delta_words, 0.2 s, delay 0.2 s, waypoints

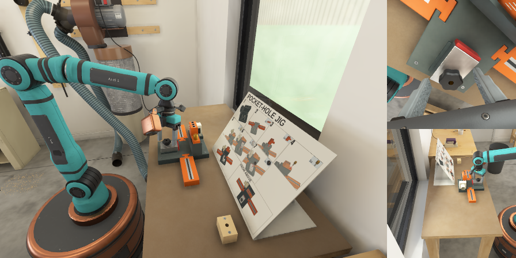R -133 439 663, -10 98 -16, 86 0 -51, 70. Camera 512, -2 50 86, 100 4 0

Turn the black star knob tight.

R left 2 up 46 tipaway 0
